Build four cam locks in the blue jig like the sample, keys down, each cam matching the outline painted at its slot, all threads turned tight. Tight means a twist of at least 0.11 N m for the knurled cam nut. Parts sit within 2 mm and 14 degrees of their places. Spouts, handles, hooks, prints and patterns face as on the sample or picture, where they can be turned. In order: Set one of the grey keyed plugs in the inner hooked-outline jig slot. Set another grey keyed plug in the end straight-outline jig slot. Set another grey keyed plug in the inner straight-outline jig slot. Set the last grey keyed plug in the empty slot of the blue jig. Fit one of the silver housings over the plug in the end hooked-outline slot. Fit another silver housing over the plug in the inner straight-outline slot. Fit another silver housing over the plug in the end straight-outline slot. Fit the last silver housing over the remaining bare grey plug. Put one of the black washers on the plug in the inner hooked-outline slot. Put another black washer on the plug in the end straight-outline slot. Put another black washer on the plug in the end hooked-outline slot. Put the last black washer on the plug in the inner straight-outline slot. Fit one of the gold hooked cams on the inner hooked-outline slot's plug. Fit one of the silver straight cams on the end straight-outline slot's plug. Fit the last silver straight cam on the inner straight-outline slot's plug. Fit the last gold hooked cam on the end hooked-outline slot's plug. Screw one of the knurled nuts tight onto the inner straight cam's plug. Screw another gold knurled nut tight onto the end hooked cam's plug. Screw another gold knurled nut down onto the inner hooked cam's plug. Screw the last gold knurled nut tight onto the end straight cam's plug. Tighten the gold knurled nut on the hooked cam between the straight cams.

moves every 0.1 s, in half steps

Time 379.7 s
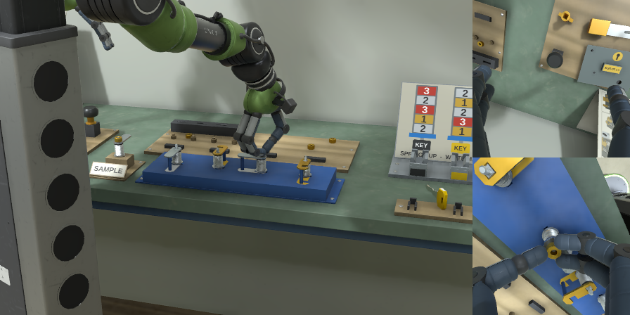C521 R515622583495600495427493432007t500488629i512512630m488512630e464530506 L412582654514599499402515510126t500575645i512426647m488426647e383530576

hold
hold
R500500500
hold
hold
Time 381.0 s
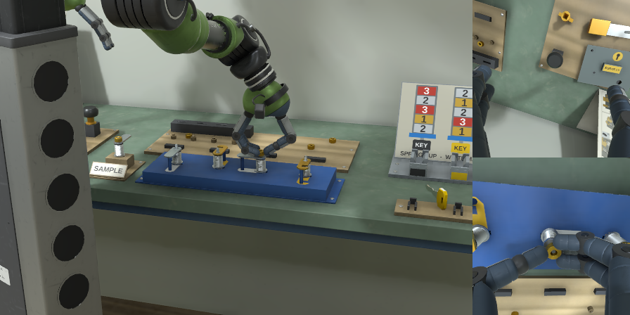C521 R515622582492600502402492521006t500488629i512510630m488512630e472533511 L412582654515599499402515510126t500575645i512426647m488426647e383530576

R499500497498656499500
R498500499498656499500
R497498498497656501500
R496498499497654501500
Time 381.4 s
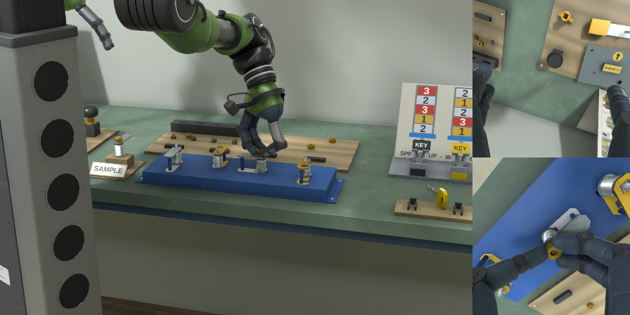C521 R515622582496600507441492580006t500488629i512510630m488512630e475536519 L412582654514599499402515510126t500575645i512426647m488426647e382530576

R496498499497654501500
R497498501497654501500
R497498501497654501500
R498500499499654502500
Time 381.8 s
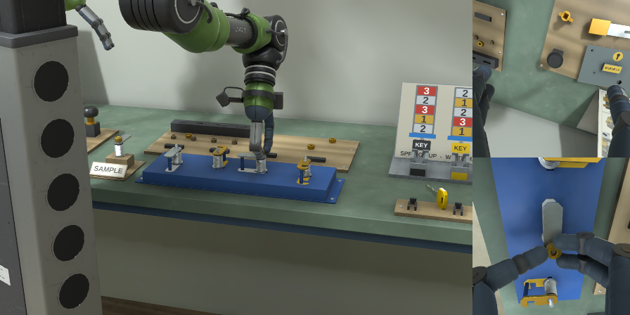C521 R515622583503600508529492595006t500488629i512510631m488512630e476537526 L412582654514599498402515510126t500575645i512426647m488426647e383530576

R497498501499654502500
R497498501499656502500
R497498501499656502500
R499498502499656502500
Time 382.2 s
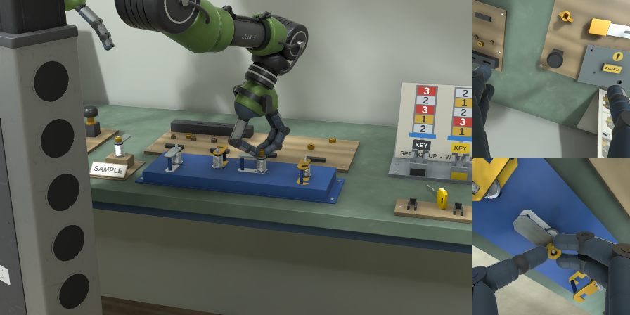C521 R515622583507600503589492544006t500488629i512510631m488512630e473537527 L412582654514599498402515510126t500575645i512426647m488426647e383530576

R499498502499656502500
R499498502501656503500
R499498502502656501500
R500498500502654501500
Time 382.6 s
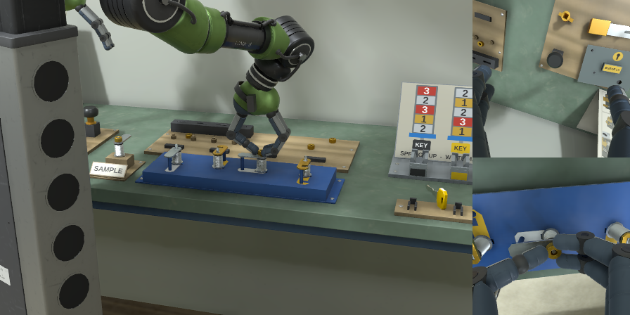C521 R515622583507600498596492474006t500488629i512510631m488512630e467535524 L412582654514599498402515510126t500575645i512426647m488426647e383530576

R500498500500654500500
R500500500500654500500
R500498500503650499500
R501498498503644499500
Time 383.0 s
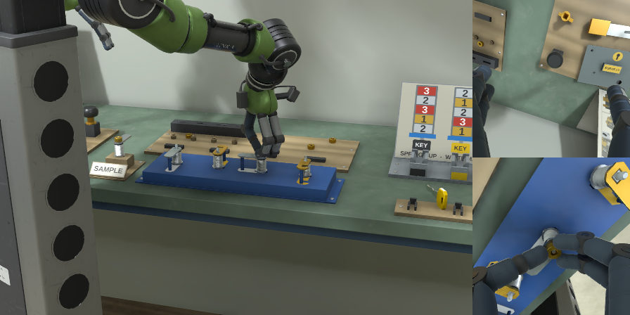C521 R515622583502600492537492407006t500488629i512510631m488512631e460533518 L412582654514599498402515510126t500575645i512426647m488426647e383530576

R503498499501632498500
R503498499501618498500
R502498501502590497500t500502499i500498499m500497498
R501496503504556498500t500499500i500499500m500500501
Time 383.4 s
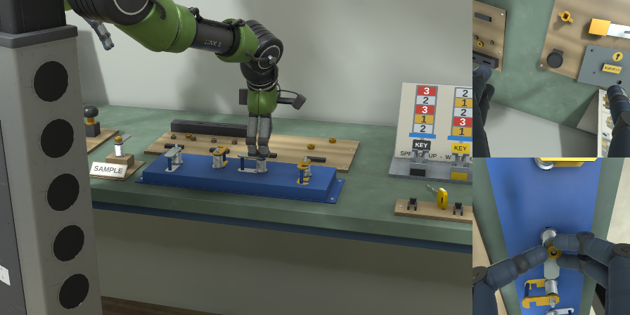C521 R515622582498600491478491403005t500488629i512510631m488512631e459531512 L412582654515599498402515510126t500575645i512426647m488426647e383530576

Rt500498500i500502500m500502500
R499496502t500497500i500503500m500503500
Rt500496500i500505500m500504500
Rm500504500
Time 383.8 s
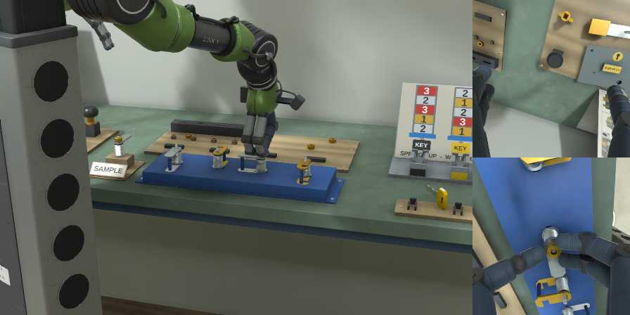C521 R515622583497600494462493408011t500485629i512513631m488515631e459530510 L412582654514599499402515510126t500575645i512426647m488426647e383530576

Ri500504500m500502500
Rt500498500
hold
R500500500500486500500
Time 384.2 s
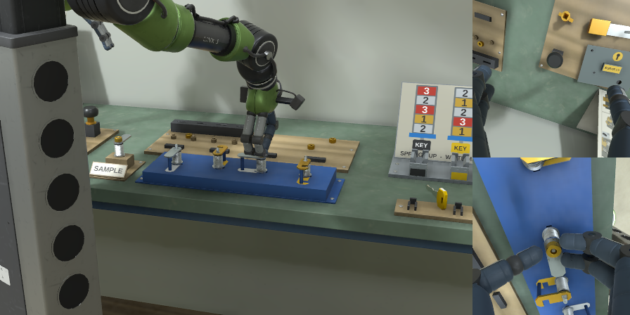C521 R515622583497600494462493408017t500482629i512517631m488517631e460530510 L412582654514599499402515510126t500575645i512426647m488426647e383530576

R498500499500460500500
R497500501500426500500
R497500501500396500500
R498500503502374501500
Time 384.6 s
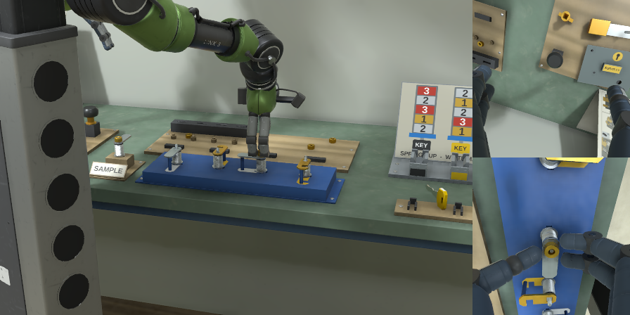C521 R515622583499600492483492402018t500482629i512517631m488517631e458531513 L412582654514599499402515510126t500575645i512426647m488426647e383530576

R497498505502360501500
R498498506504350501500
R498498503503346502500
R497498501503344502500
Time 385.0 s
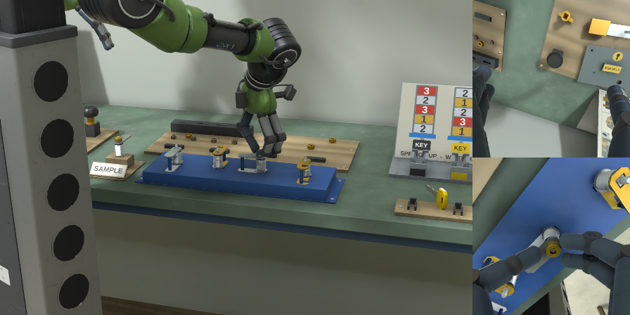C521 R515622583505600494562492422018t500482629i512517631m488517631e462533520 L412582654514599499402515510126t500575645i512426647m488426647e383530576

R497498498501344503500
R497498498499344502500
R498498496499346502500
R498498496499346502500
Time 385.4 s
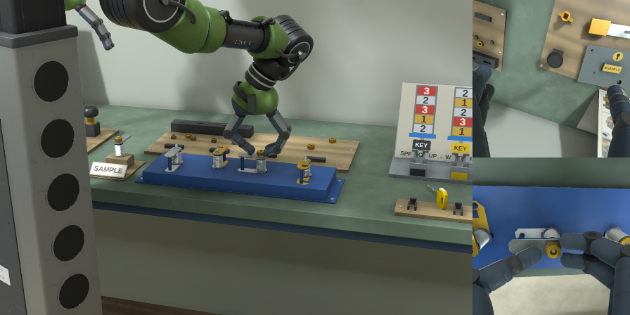C521 R514622583508600499598492483018t500482629i512517631m488517631e469536525 L412582654514599499402515510126t500575645i512426647m488426647e383530576

R498498496498346503500
R498498496498346503500
R499500494497346501500
R499500494497346501500
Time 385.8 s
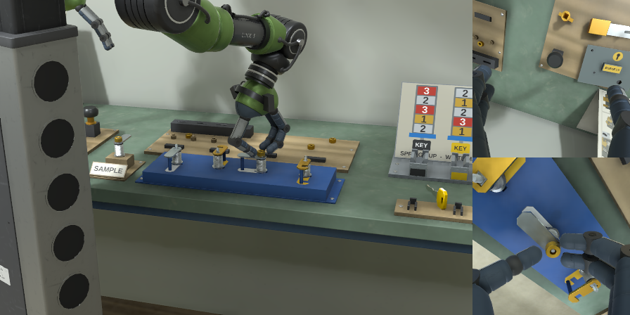C521 R515622582506600505573492568018t500482629i512517631m488517631e474537527 L412582654514599498402515510126t500575645i512426647m488426647e383530576

R501498496497344501500
R501498496497344501500
R502498497497344501500
R502500497497346501500
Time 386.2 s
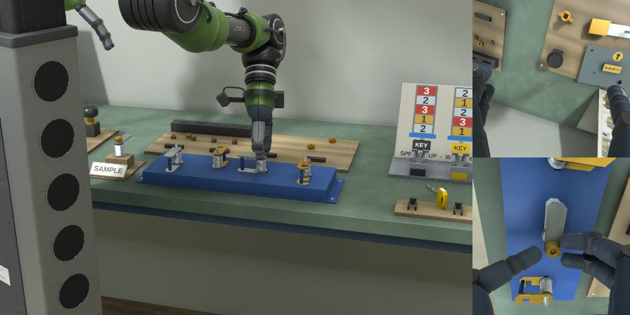C521 R515622582500600508499492600018t500482629i512517631m488517631e476536524 L412582654514599498402515510126t500575645i512426647m488426647e383530576

R502498497497346501500
R504498498500344500500
R503498499500344500500
R503500499500344500500
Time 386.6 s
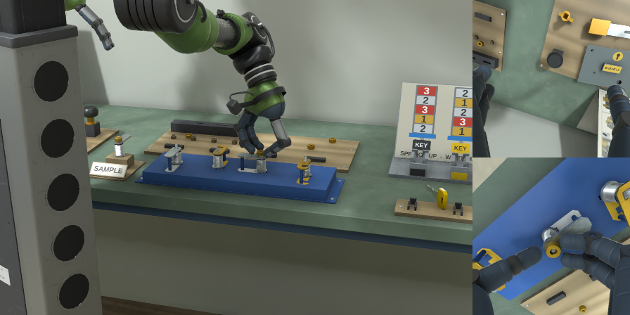C521 R515622582494600505426492567018t500482629i512517631m488517631e474535517 L412582654514599498402515510126t500575645i512426647m488426647e383530576

R502500501499344497500
R502498501501348498500
R502498501501356498500
R502498501501364498500
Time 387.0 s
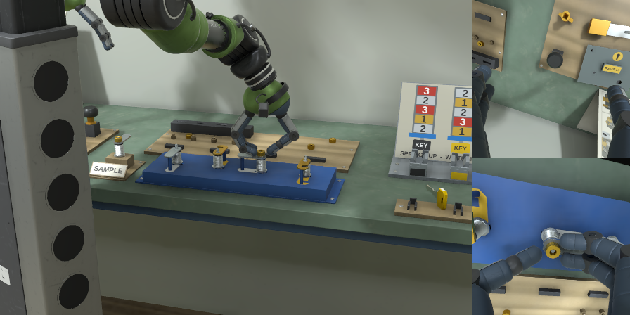C521 R515622583492600499401492493018t500482629i512517631m488517631e471532509 L412582654514599499402515510126t500575645i512426647m488426647e383530576

R501498503501376498500
R501498503504392498500
R502498504504424498500
hold
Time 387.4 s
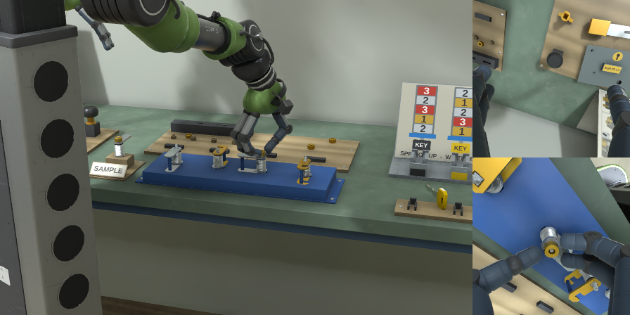C521 R515622583493600495419491441018t500482629i512517631m488517631e465530507 L412582654514599499402515510126t500575645i512426647m488426647e383530576

hold
R503500499
hold
hold
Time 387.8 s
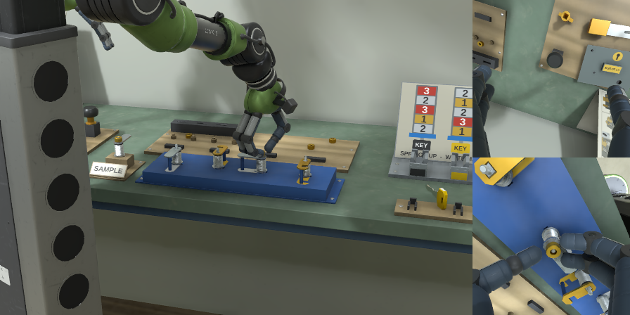C521 R515622583495600495427493432018t500482629i512517631m488517631e463530507 L412582654514599499402515510126t500575645i512426647m488426647e383530576

hold
Rt500502501i500498500m500498500
R497500501t500502499i500498499m500498499
Rt500503501i500496500m500496500
Rt500505500i500495500m500495500
Ri500495500m500495500
